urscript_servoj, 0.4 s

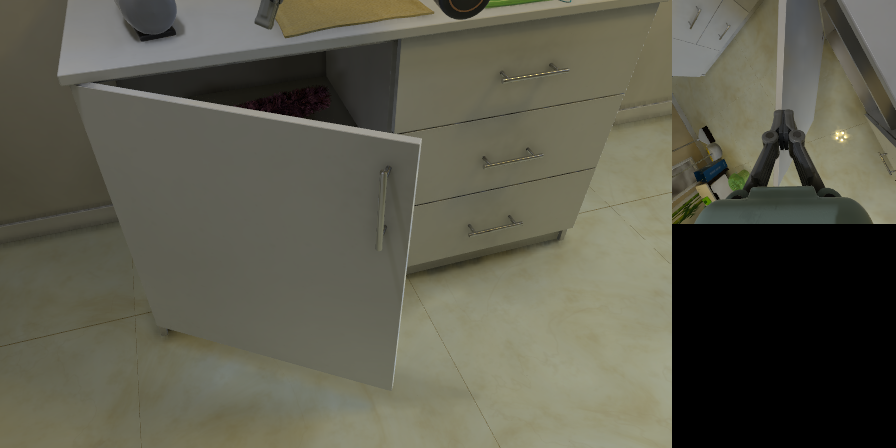R joints 31 21 114 14 -110 -146, 452 -209 907, 47 -2 -88, -74 -55 -38, 0. Torso joints 198. Base. Camera 934 514 1252, -48 -56 -67, -75 66 -1
servoj([0.5395, 0.3671, 1.9967, 0.2437, -1.9208, -2.5521])
rq_move(255)
set_torso([0.198])
set_base([0.000, 0.000, 0.0000])

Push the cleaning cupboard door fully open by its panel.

servoj([0.5394, 0.3684, 1.9986, 0.2438, -1.9243, -2.5512])
set_torso([0.160])
set_base([0.000, 0.000, 0.0001])
